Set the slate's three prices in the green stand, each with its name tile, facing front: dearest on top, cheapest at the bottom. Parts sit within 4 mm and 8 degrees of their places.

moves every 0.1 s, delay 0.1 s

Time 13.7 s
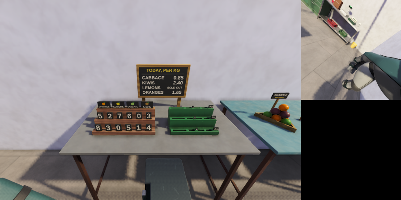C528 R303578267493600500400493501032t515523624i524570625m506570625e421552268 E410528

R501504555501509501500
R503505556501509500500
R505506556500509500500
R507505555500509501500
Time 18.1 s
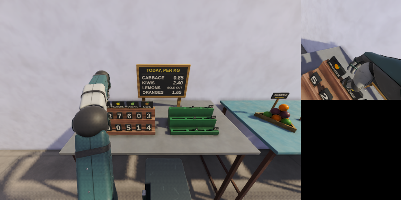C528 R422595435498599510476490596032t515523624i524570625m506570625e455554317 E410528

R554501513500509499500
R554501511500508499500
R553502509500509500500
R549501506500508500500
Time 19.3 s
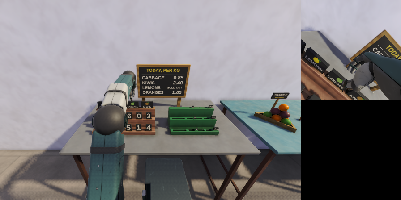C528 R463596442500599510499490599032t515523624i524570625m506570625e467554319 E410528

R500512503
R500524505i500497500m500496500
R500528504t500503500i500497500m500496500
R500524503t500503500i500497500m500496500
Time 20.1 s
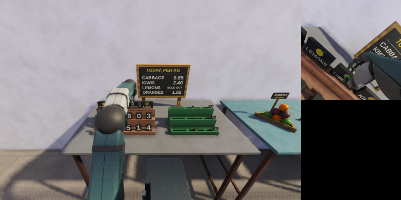C528 R463610444500599510499490599017t516531624i524563625m506561625e467556322 E410528

Rt500498500i500496500m500496500
Rm500496500
Ri500496500m500495500
Ri500496500m500495500
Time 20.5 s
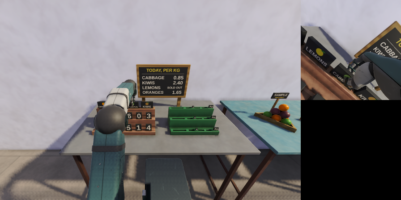C528 R463610444500599510499490599013t515530624i524559625m506556625e467556322 E410528

Ri500496500m500495500
Ri500496500m500501500
Ri500496500
Ri500496500
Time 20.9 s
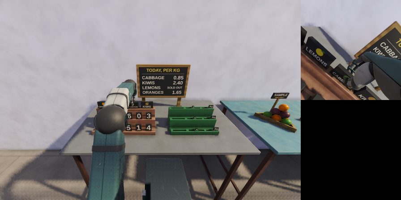C528 R463610444500599510499490599011t515529624i524555625m506554626e467556322 E410528

Rt500504500i500500499m500498499
Rt500509498i499498498m500494498
Rt501515496i498495497m500492496
Rt501515495i498493497m500492496
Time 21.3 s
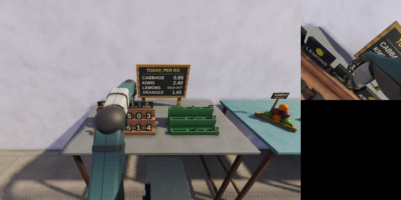C528 R463610444500599510499490599008t515531624i523554624m506553625e467556322 E410528

R500498500t501515496i499493498
R500490500
R500481499
R503475493
R508475485500501499500
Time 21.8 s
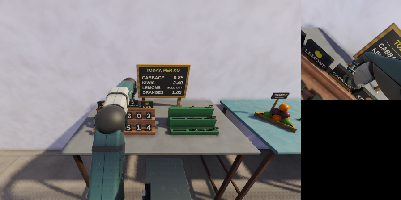C528 R463606444500599510499490599007t516531624i524553625m507553625e467556321 E410528

R514481473500500498500
R517489465499500497500
R519497461499500497500
R520505461498500497500
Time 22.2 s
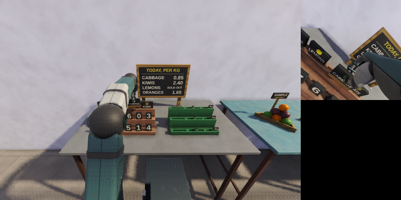C528 R468598433503599510499490599007t515531624i524553625m507553625e469549311 E410528

R520513462498500497500
R519518465499500497500
R515523471499500497500
R511525479498500498500
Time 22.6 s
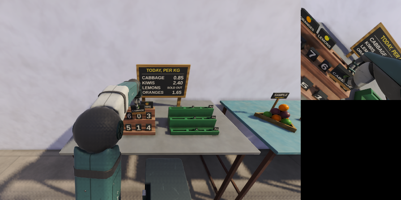C528 R476603417508599509499491600007t515531624i524553625m507553625e470542296 E410528

R507523488
R504518495
R502510499
hold
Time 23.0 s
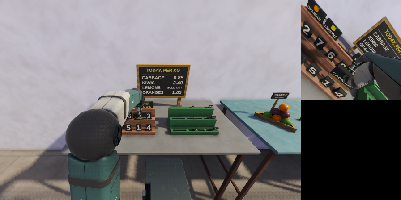C528 R480612411509599508499492600007t516531624i524553625m507553625e470541293 E410528

R500499500
Rt502515495i498495498m498492496
hold
hold
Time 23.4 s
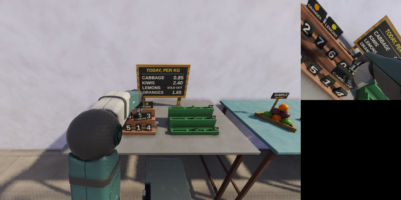C528 R480613411510599507499493600007t516531624i524553625m507553625e470541293 E410528

R501500500 B497500501
B489500501
R501500500500500500500 B477500500
B464500499
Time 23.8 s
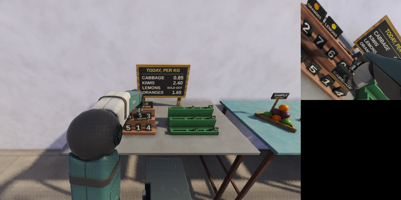C528 R480613411510599507499493600007t516532624i523554625m506553625e471541293 E410528

B454500499
B446500500
B440500500
B437500500
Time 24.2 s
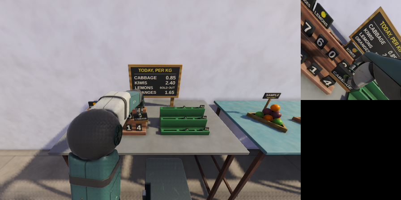C528 R480613411510599507499493600007t516532624i523554625m506553625e471541293 E410528

Rt500514496 B437500500
B439500500
B443500500
B449500500
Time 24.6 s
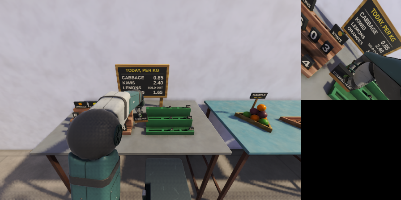C528 R480613411510599507499493600007t516532624i523554625m506553625e470541293 E410528

B458500500
B469500500
B481500500
hold
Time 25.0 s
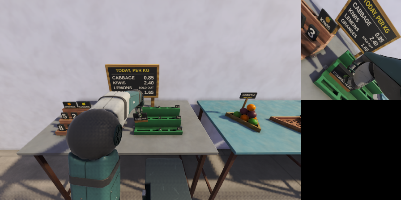C528 R480613411509599507499493600007t516532624i523554625m506553625e470541293 E410528

hold
R499501500 B500500500
R501509500498500500500
R503519500497500500500
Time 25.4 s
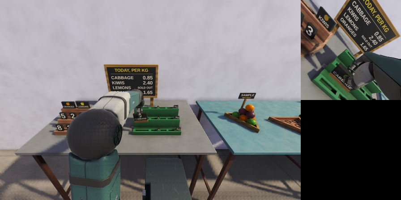C528 R480613411510599507499493600007t516532624i523554625m506553625e471541293 E410528

R502527500497499499500
R502530500497499499500t499514495m500493497
R502527500498500500500
R500521500
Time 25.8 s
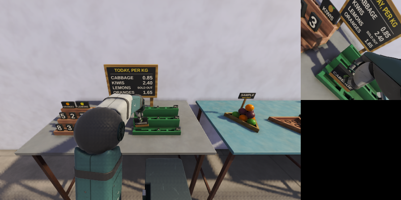C528 R481624410510599503498498600007t516532624i523554625m506553625e471543298 E410528

R499515499
R500511499
R500507500m499491496
R499505500
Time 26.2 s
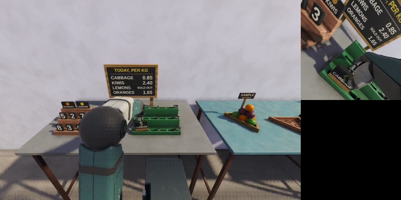C528 R481631410510599502498498600007t515532624i523554625m506553626e471544300 E410528

R497503500
R495503500500500501500
R496505500
R498507500
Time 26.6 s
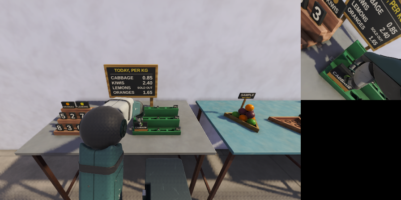C528 R480632411509600503498498600007t514532623i523554625m506554626e471544301 E410528

R502512501
R507515502499500499500t503513496i500495498m500490494
R506512501
hold
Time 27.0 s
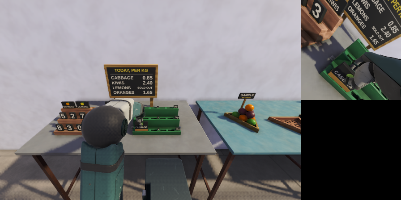C528 R481635411510599502498498600007t513532623i523554625m506553626e472545302 E410528

hold
hold
R501501499t503514496m498490495
R501496499500500500500
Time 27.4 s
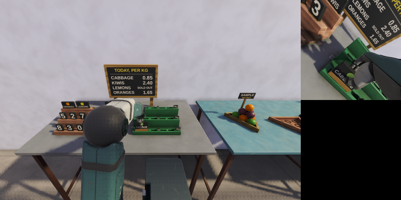C528 R481635411510599502498498600007t514532623i524554625m508553625e472545303 E410528

R500487500
R500477500
R500469500
R500465500
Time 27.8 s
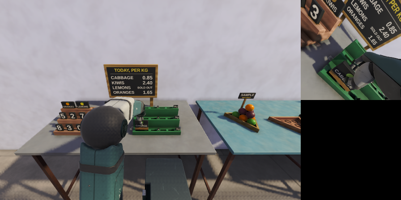C528 R482630411510599502498498600007t515531624i524554625m507553625e471544300 E410528

R500468500
R500472500
R500480500t503515496
R500486500
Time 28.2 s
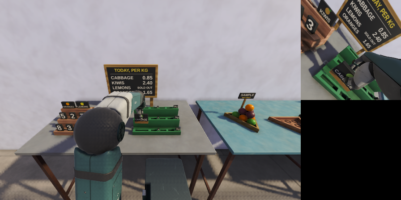C528 R482616411510599502498498600007t515531624i524554625m507553625e471542296 E410528

R500493500
hold
hold
R499512500501496497500
